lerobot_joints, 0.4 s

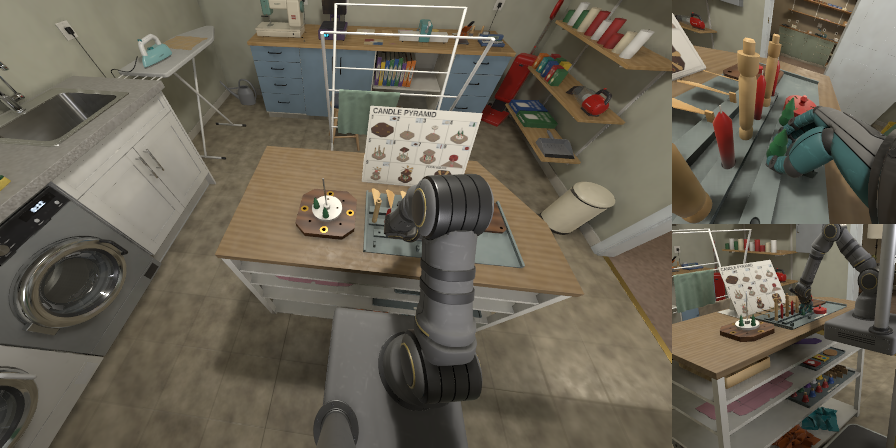R joints -10 35 -4 121 98 -42 10, 478 -81 35, 49 -8 -87, -16 -99 0, 19, tips 13 23 104, 20 53 106, 5 55 105. Torso joints 587. Base. Camera 12 167 709, 58 6 -81, 11 -99 0
{"j1.pos": -10.1, "j2.pos": 35.0, "j3.pos": -3.6, "j4.pos": 121.4, "j5.pos": 98.0, "j6.pos": -41.9, "j7.pos": 10.0, "grip.pos": 23, "thumb_x.pos": 12.8, "thumb_y.pos": 22.7, "thumb_z.pos": 104.3, "index_x.pos": 20.4, "index_y.pos": 52.9, "index_z.pos": 105.7, "middle_x.pos": 5.4, "middle_y.pos": 54.8, "middle_z.pos": 105.0, "t1.pos": 586.6, "forward.pos": 0.0, "left.pos": 0.0, "turn_left.pos": 0.0}

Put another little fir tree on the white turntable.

{"j1.pos": -10.0, "j2.pos": 29.8, "j3.pos": -2.7, "j4.pos": 123.1, "j5.pos": 100.4, "j6.pos": -42.7, "j7.pos": 5.1, "grip.pos": 4, "thumb_x.pos": 13.8, "thumb_y.pos": 30.9, "thumb_z.pos": 102.2, "index_x.pos": 19.4, "index_y.pos": 47.9, "index_z.pos": 103.7, "middle_x.pos": 5.1, "middle_y.pos": 51.5, "middle_z.pos": 103.2, "t1.pos": 586.7, "forward.pos": 0.0, "left.pos": 0.0, "turn_left.pos": 0.0}
